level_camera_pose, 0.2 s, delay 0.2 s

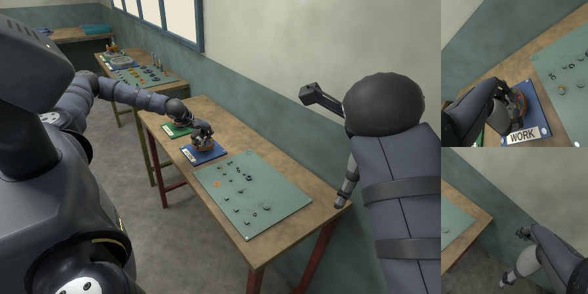R 247 316 303, 0 100 0, 83 0 56, 96, tips 15 -12 123, 21 106 124, 4 106 125, -13 107 122, -28 104 102. L -77 604 843, 0 100 0, -74 0 -67, 11, tips 18 -28 107, 18 -65 108, 6 -43 73, -10 -40 65, -22 -39 59. Base. Camera 672, 0 60 80, 100 0 0
R562579326500600500583500556096t500500500i500500500m500500500r500500500l500500500 L481651461500600500426500433011t500500500i500500500m500500500r500500500l500500500 B500500500

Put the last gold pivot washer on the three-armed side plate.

L488650451500600500446500416015t499502500i500497501m500500501r500500501
